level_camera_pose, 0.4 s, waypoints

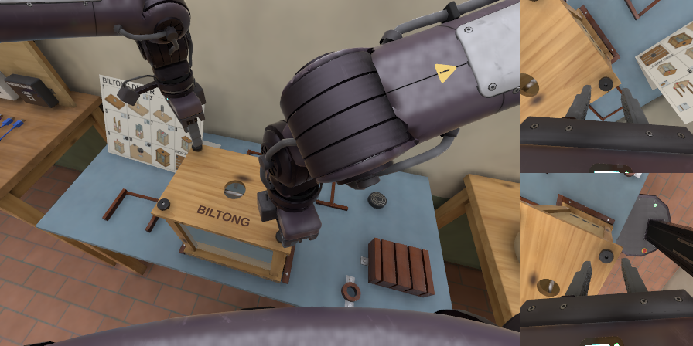R 43 392 164, 0 100 0, 23 0 -97, 44. L -158 392 395, 0 100 0, -53 0 84, 44. Base. Head -4 54. Camera 739, 0 81 58, 100 0 0
R511598291500600500523500403044 L461598349500600500447500584044 B500500500 E500500

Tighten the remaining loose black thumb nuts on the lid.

R511599291500600500590500456044 L461599349500600501401500516044
